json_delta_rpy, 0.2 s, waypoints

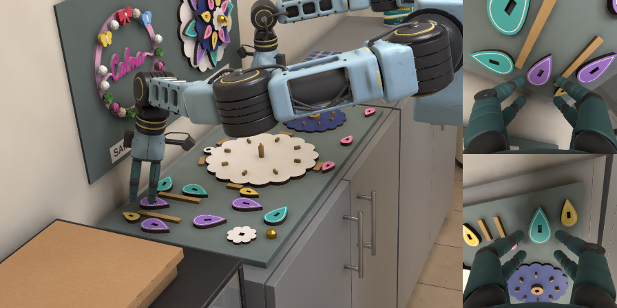R 582 -277 49, 0 0 -100, -18 -98 0, 45, tips 19 -31 131, 19 31 131, -19 31 131, -19 -31 131. L 621 262 56, 21 12 -97, -50 86 0, 45, tips 19 31 131, 19 -31 131, -19 -31 131, -19 31 131. Base. Camera -179 1299 747, 44 -78 -44, -89 -45 -9

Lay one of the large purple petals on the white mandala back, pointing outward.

{"right": {"position": {"x": -0.5, "y": 0.2, "z": 0.4}, "grip": 0.41, "thumb": {"thumb_x": 0.0, "thumb_y": -0.2, "thumb_z": 0.0}, "index": {"index_x": 0.0, "index_y": 0.6, "index_z": -0.3}, "middle": {"middle_x": 0.0, "middle_y": 0.3, "middle_z": -0.5}, "ring": {"ring_x": 0.0, "ring_y": -0.6, "ring_z": -0.3}}, "left": {"position": {"x": 5.0, "y": 1.0, "z": -0.2}, "rotation": {"roll": 0.4, "pitch": -0.3, "yaw": 0.5}, "grip": 0.40, "thumb": {"thumb_x": 0.0, "thumb_y": 0.2, "thumb_z": 0.0}, "index": {"index_x": 0.0, "index_y": 0.3, "index_z": 0.0}, "middle": {"middle_x": 0.0, "middle_y": 0.3, "middle_z": 0.0}, "ring": {"ring_x": 0.0, "ring_y": -0.3, "ring_z": 0.0}}, "base": {"forward": -0.3, "left": 0.3, "turn_left": 0.0}}
